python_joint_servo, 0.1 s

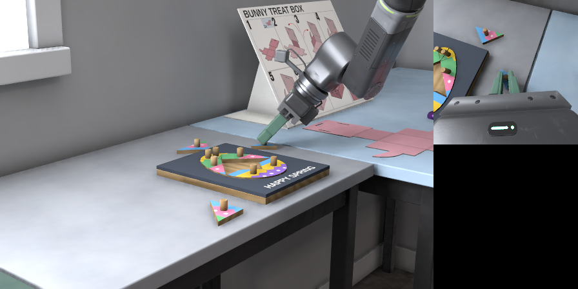R joints 43 72 68 -113 -39 -118, 675 -365 806, 61 22 -76, 34 -94 0, 11. Torso joints 492. Camera 24 795 1158, 53 -80 -27, -83 -55 0
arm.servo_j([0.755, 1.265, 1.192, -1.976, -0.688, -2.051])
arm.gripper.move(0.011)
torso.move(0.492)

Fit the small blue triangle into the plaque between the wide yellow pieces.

arm.servo_j([0.758, 1.238, 1.198, -2.000, -0.698, -2.023])
arm.gripper.move(0.000)
